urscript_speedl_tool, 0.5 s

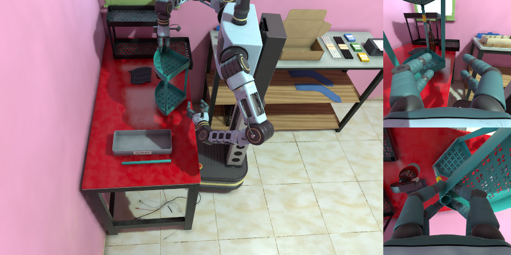R -94 965 1268, 0 97 -24, 17 -24 -96, 1, tips 19 -8 129, 19 9 130, -19 11 130, -19 -8 129. L 90 1129 1017, -25 3 97, 97 0 25, 55, tips 18 36 131, 19 -36 131, -19 -36 131, -19 36 131. Base. Camera 1266, 5 79 61, 100 -6 0

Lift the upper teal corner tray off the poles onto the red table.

speedl(in_tool([0.017, -0.013, 0.001, -0.01, -0.15, 0.61]), a=5) # right
rq_move(255) # right
set_thumb([-0.001, -0.001, 0.002]) # right
set_index([0.000, 0.000, 0.000]) # right
set_middle([0.000, 0.000, 0.000]) # right
set_ring([0.000, 0.000, 0.000]) # right
speedl(in_tool([0.000, 0.000, 0.000, 0.00, 0.00, 0.00]), a=5) # left
rq_move(128) # left
set_thumb([0.000, 0.000, 0.000]) # left
set_index([0.000, 0.000, 0.000]) # left
set_middle([0.000, 0.000, 0.000]) # left
set_ring([0.000, 0.000, 0.000]) # left
set_base([0.000, 0.000, 0.000])
